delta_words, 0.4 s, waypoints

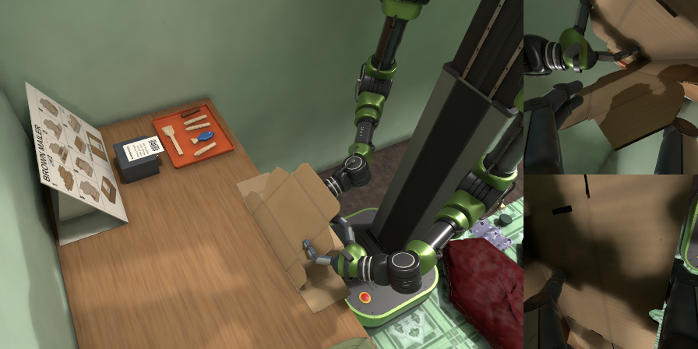R 177 1038 697, -39 89 -21, 80 45 41, 126, tips 0 -74 145, 12 71 146, -12 71 147. L 202 901 579, -51 19 84, -74 39 -54, 78, tips 0 49 145, 12 -47 147, -12 -47 147. Base. Camera 1019, 4 76 65, 100 -5 0

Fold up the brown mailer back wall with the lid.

R right 1 down 13 away 3 tipaway 2 tipright 3 close 12t500523507i500500500m500501500 L left 47 up 24 near 38 tipaway 11 ccw 3 tipright 12 close 2t500497500i500500500m500500500 B500500500
